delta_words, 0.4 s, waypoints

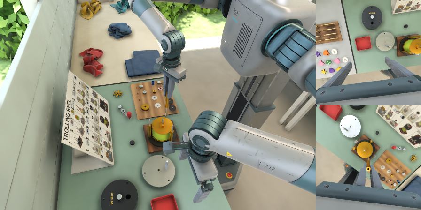R 66 618 625, 0 100 0, -69 0 73, 14. L 122 608 242, 0 100 0, -23 0 97, 128. Base. Camera 874, 2 74 67, 100 -3 0

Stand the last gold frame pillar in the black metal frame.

R down 8 close 14 L right 0 B500500500
